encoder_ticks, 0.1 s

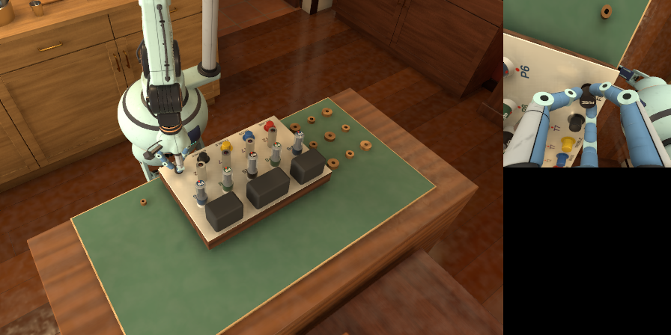R joints 22 1 135 5 37 166, 280 -117 102, 0 0 -100, -98 20 0, 20, tips 0 -17 146, 18 2 146, -12 15 146. Torso joints 269. Base. Camera 1017 -381 999, -52 38 -77, 56 83 3
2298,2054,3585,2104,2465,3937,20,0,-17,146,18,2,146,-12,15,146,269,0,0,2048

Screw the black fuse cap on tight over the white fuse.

2298,2055,3588,2104,2462,3941,26,0,-21,146,21,5,145,-16,17,146,269,0,0,2048
